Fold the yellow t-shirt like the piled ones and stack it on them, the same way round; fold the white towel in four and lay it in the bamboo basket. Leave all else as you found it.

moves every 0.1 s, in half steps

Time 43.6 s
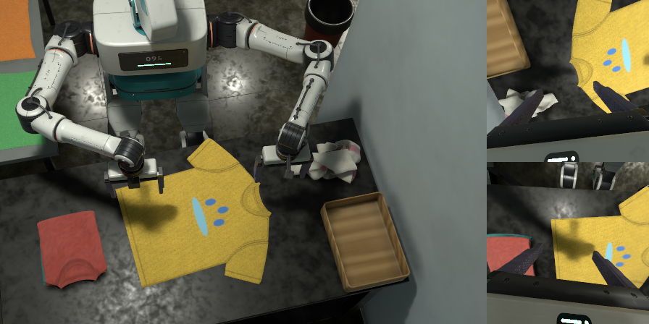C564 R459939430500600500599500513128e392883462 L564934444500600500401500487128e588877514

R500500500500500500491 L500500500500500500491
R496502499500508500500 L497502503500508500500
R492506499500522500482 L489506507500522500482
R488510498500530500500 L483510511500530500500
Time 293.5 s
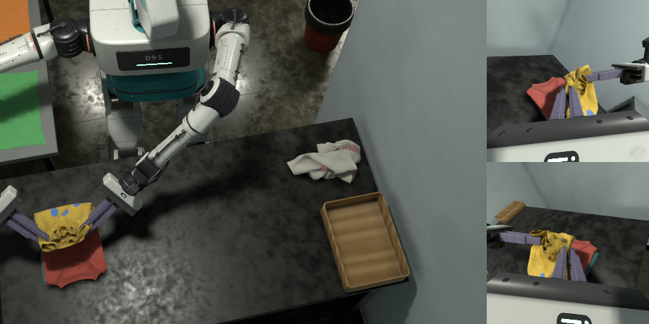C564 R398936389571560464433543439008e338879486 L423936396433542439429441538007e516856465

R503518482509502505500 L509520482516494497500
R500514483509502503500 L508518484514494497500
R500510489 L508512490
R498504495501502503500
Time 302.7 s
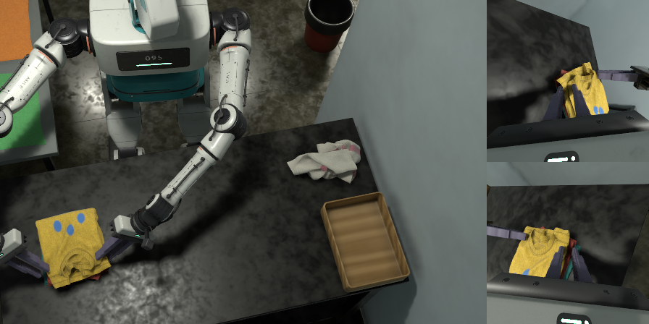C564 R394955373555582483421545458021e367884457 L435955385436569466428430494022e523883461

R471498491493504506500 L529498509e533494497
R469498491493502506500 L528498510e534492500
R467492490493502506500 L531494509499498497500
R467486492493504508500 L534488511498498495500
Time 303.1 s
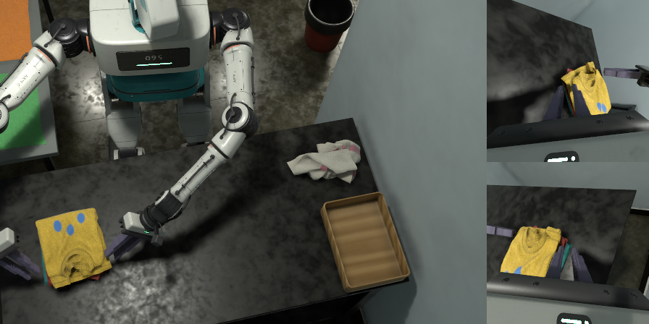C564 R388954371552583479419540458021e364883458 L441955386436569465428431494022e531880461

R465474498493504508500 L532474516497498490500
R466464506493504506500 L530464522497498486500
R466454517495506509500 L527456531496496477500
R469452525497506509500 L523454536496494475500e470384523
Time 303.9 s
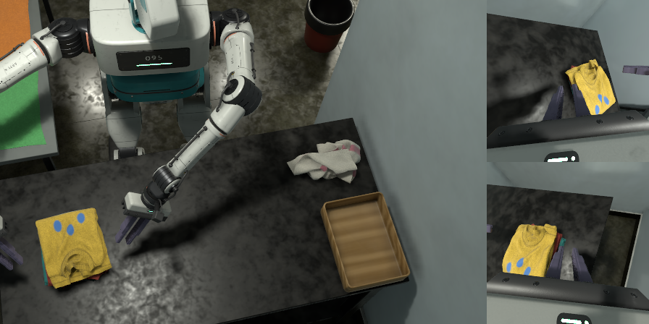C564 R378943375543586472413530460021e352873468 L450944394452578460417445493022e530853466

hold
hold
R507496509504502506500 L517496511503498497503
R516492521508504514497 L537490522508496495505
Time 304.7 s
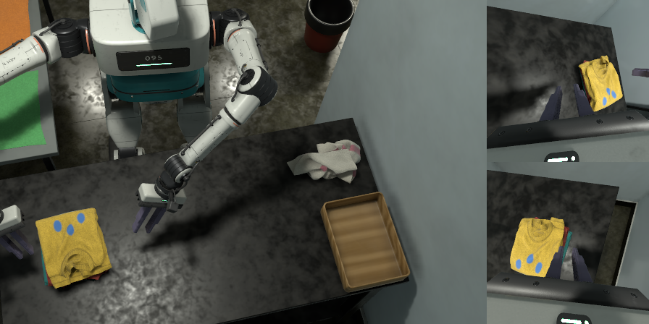C564 R386940383529593478408520465021e351866470 L465940403460585464413453484030e540847469

R537494537510502514500 L565488537509494493500e557488519
R539496538510502514500e505486498 L568488540512496492505e560490522
R540498536510502514496 L571490544512496492500e556488527
R540502536510504514495 L571490544509494493503e557490530
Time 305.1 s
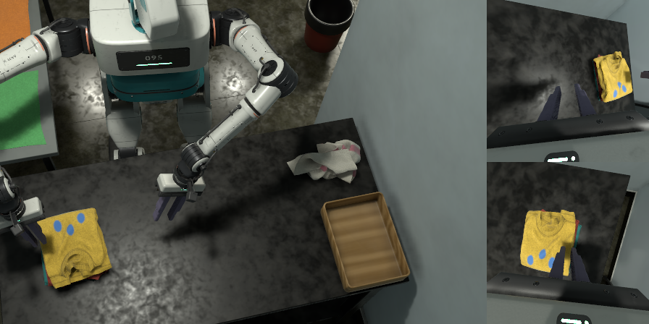C564 R393940390519597484406513467014e352862470 L478938410466589469412459478035e553844475

R542504537510504514500 L575492545510494491500e565500533
R542508537510502514500 L579492546510494491503e566506535
R539514534510502514500e524494481 L580494549510494491500
R535518532510502514500e523504479 L579496551512496492500e564510541
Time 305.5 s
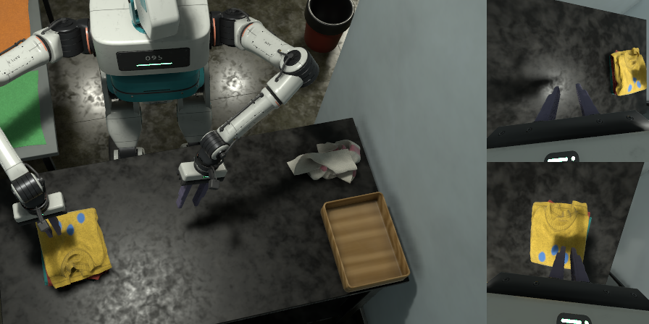C564 R403942399506599491404503471013e357859466 L498936422474593474410467471041e567844483

R531524526508502512500 L581498552512496492500e564514545
R527526521505502508500 L584500550510494491505e561516548
R518530515 L583498552510494491500e562524551
R510530508502500501500 L582500554512494492500e559528554
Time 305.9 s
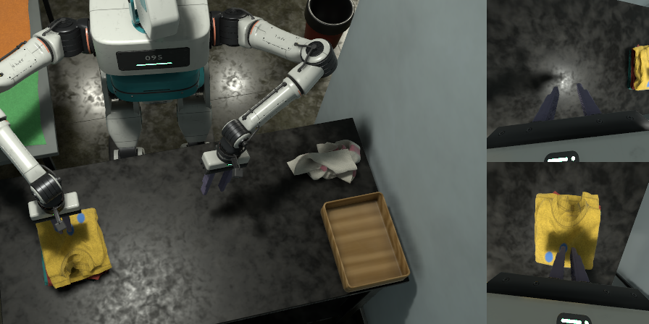C564 R408948403501600494404499472013e361859463 L516935434481596480410474465046e581848494

R506534502 L583504552512494492500e552526556
R502534501 L583506552510494491505e549532557
R500530500 L583506552510496491500
R498528499500500500503 L581508552510496491503
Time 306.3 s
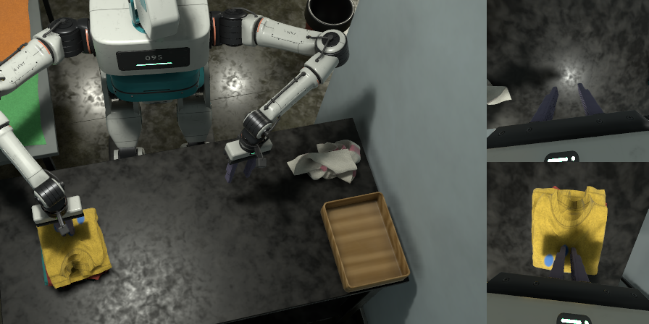C564 R408955403501600495404499472013e363862461 L535936445487598486410483460054e593855507

R498522499 L579512551512494492500e535538556
R500514500498500499520 L578514548512494492500
R500508500 L576516548510494491500
R500506500500500500524 L572516546510494491500
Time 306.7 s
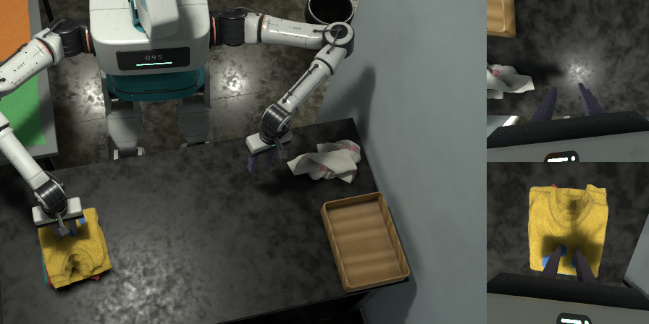C564 R408957403501600494404499472042e362863461 L552939456493600493411491455054e600863520

L569520543510494491500
R503506503502500501522 L566522540510494491500
L562522540509496493500
R503508503500500500522 L557524536507498494500
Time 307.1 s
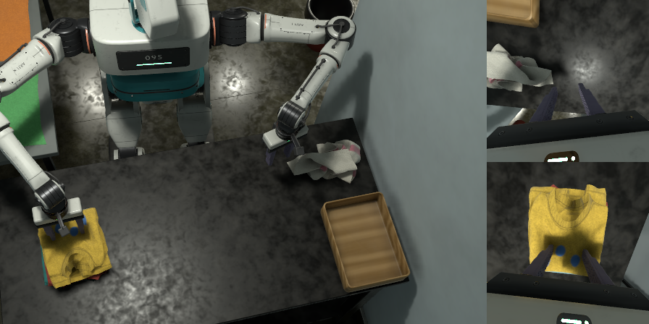C564 R408957403500600494404499472083e363863461 L566944465499600499413498451054e603870530

L553528530
R500506500500500500522 L546528526
R500506500 L540528524
L534528519
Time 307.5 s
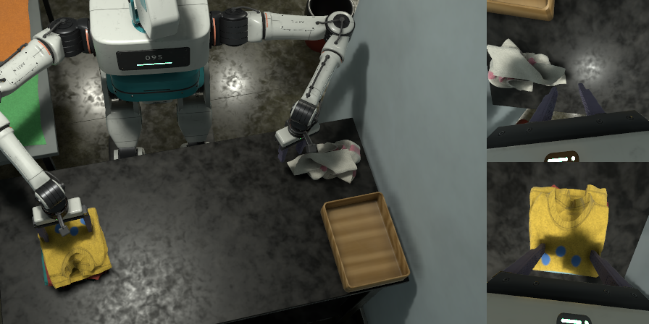C564 R408957403501600494404499472115e363863461 L576950471500600500413500451054e603876540

R499506502502500501500 L519518511
hold
hold
L499498497
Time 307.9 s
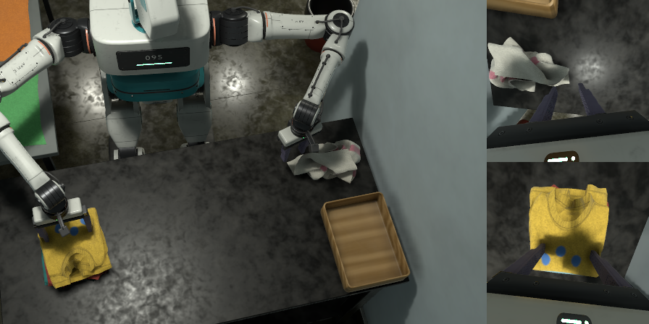C564 R408957403501600495404499472115e363864460 L578952472500600500413500451054e603878543

hold
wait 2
L499500497
hold
L501500498
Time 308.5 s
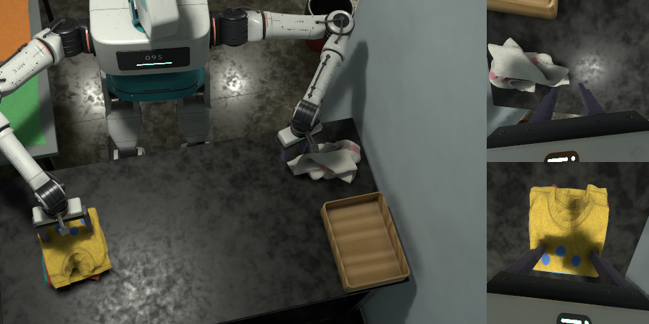C564 R408957403501600495404499472115e363864460 L578952472500600500413500451054e603877542

hold
hold
R499496502 L503506499501502498497
R499486502 L506514500501504496496
R499478502 L511520500501504496500
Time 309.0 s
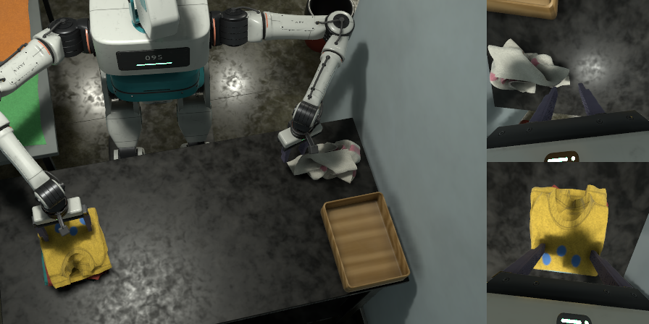C564 R408956403501600495404499472115e362863461 L578952472501600500412501452054e603877541

R501470503 L511524500501506496497
R503466503 L510526502501506496500
R503466503 L511528500501506496500
R502466505 L509528499501506496500
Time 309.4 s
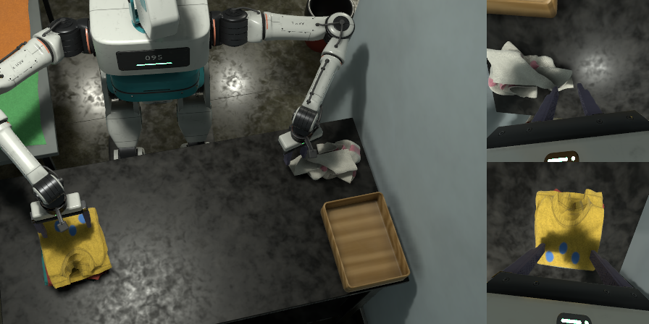C564 R409950404501600495404499472115e362860462 L581958472504600501410504456048e604877540

R504466508 L507528498501504496500
R505468510 L506528500502504494500e502504488
R505472510 L504526501501506496500e502506490
R505476510 L502522501501504498500e502504490
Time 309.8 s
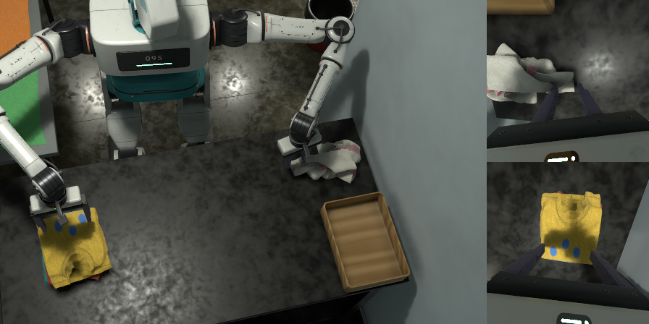C564 R410942405501600495404499472115e360858464 L582964472507600503409508459048e603877537

R505480510 L503518499e500500494
L500512500500500500500e501500496
R502498501 L500504500500500500497e501502498
Le500502500
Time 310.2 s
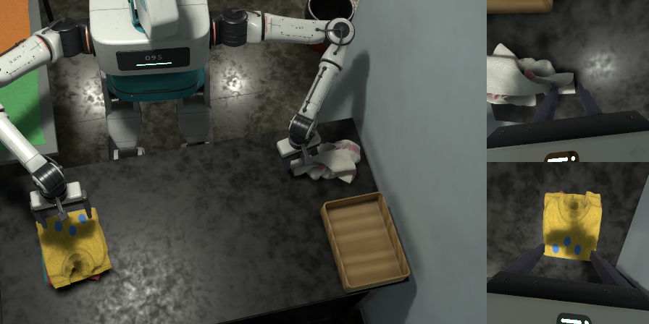C564 R410939407501600495404499472115e360856465 L582967472508600503409509460048e603877536

hold
R500500500
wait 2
L499506502
L499508502
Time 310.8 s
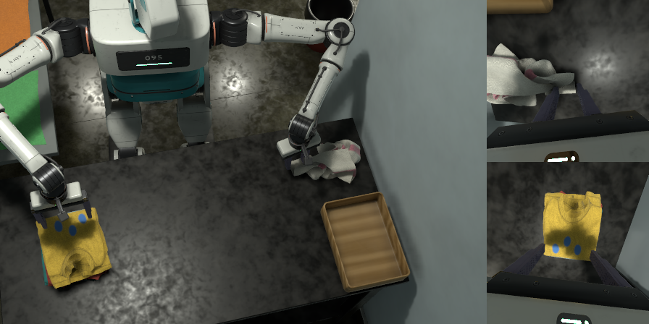C564 R410939407501600495404499472115e360856465 L582967471508600503409509460046e603878536

L499508502
L500508500
hold
L497506501
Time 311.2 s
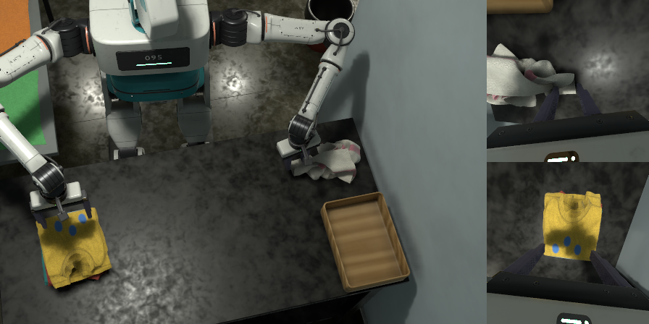C564 R410939407501600495404499472115e360856465 L582967471509600503409509460046e603878536

hold
L499504502
L499504502501500503494
hold
hold
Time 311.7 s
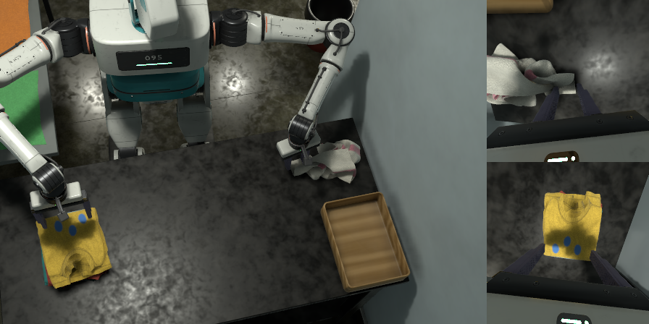C564 R410939407501600495404499472115e360856465 L582967471509600503409509460046e603878536

hold
hold
L497504501
L499504502499500502493
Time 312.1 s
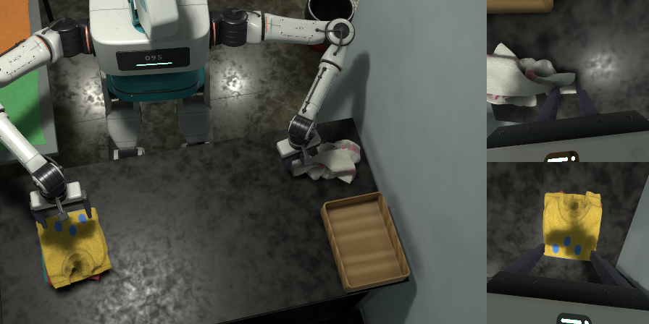C564 R410939407501600495404499472115e360856465 L583967471509600503409509460040e603878536

L501504503
L505504504501500503494
L507504505501500503500
L507504505499500502493
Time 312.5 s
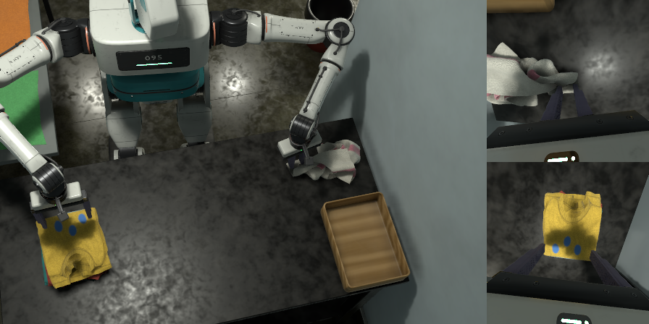C564 R410939407501600495404499472115e360856465 L583967472508600503409509460027e603878537

L507504505
L506502502499500502494
L507502503
L507502503502500501486
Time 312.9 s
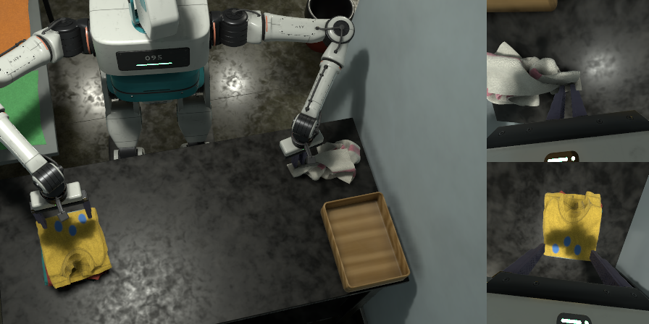C564 R410939407501600495404499472115e360856465 L585967473508600503409508460014e604878538

L507502503
L507502503
L511502506
L509502505
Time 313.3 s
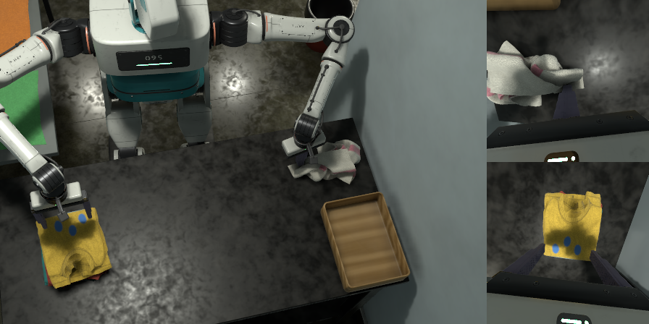C564 R410939407501600495404499472115e360856465 L587968473508600504409509460000e604879539

hold
hold
L501500498
hold
hold
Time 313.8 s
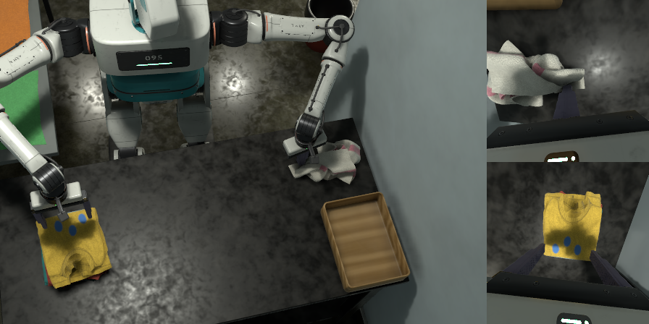C564 R410939407501600495404499472115e360856465 L587968474508600504409509460000e604879540

hold
L504492489503500491510
L506486477507502481530
L495488479507502481500
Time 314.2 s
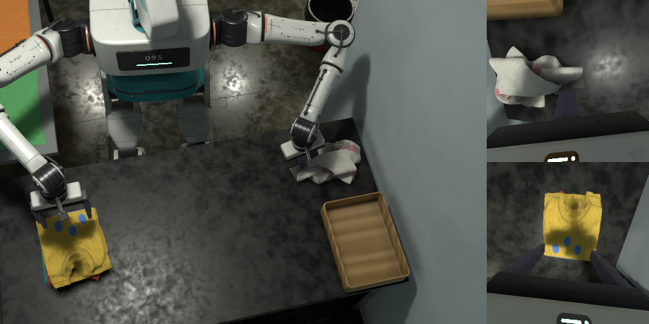C564 R410939407500600495404499472115e360856465 L588966470516598507409518462000e603877534

L481494487506500483540
L479502492503500491540
L483508494501500496527
L491512497
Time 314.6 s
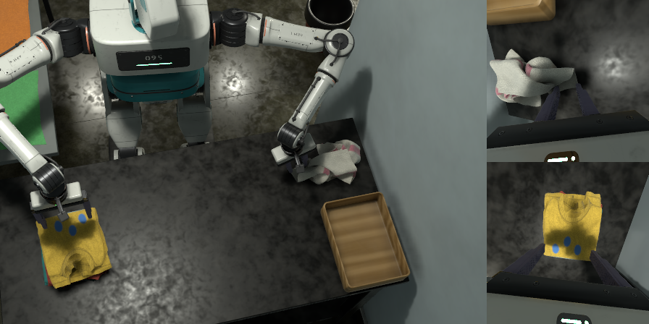C564 R410939407500600495404499472115e360856465 L584967469523597509411525462042e602875525

L497512497
L500510500
L500508500
L500508500e501508503
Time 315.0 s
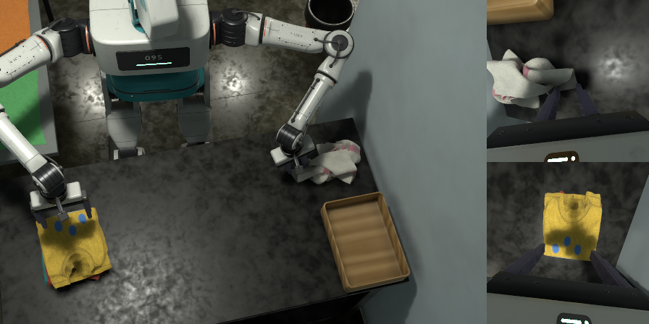C564 R410939407501600495404499472115e360856465 L584968468523597509411524462041e602876524

hold
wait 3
L500506500500500500490
L500506500500500500490
L500506500500500500490
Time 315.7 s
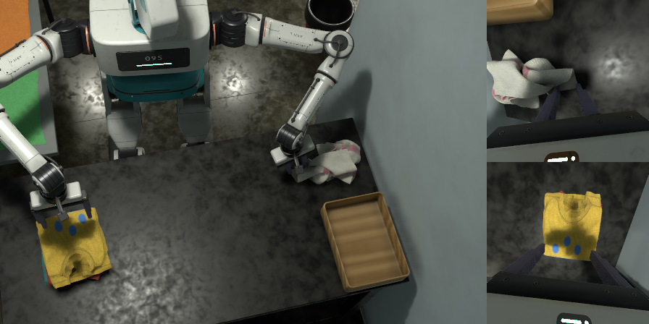C564 R410939407501600495404499472115e360857465 L584968468523597509411524462041e602877524

hold
L501504503502500501503
hold
L501506503500500500493
